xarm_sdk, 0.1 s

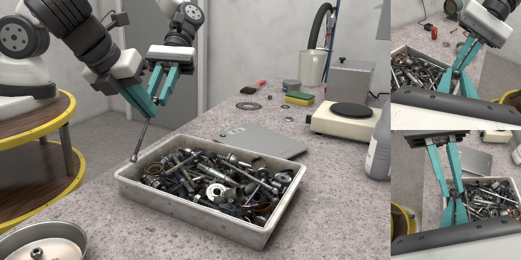R 612 74 170, 15 58 -80, 97 9 25, 6. L 605 110 185, 22 -82 -53, -96 -27 2, 21. Camera 1032 -426 403, -48 78 -40, 85 52 0
right.set_servo_cartesian([612.1, 74.4, 169.6, 163.0, -32.8, 104.8])
right.set_gripper_position(45)
left.set_servo_cartesian([605.1, 109.8, 185.5, 178.0, -57.7, -72.8])
left.set_gripper_position(165)

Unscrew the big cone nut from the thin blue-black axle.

right.set_servo_cartesian([612.0, 73.6, 170.7, 162.8, -32.9, 105.1])
right.set_gripper_position(2)
left.set_servo_cartesian([605.2, 110.2, 185.8, 143.5, -47.4, -29.8])
left.set_gripper_position(2)
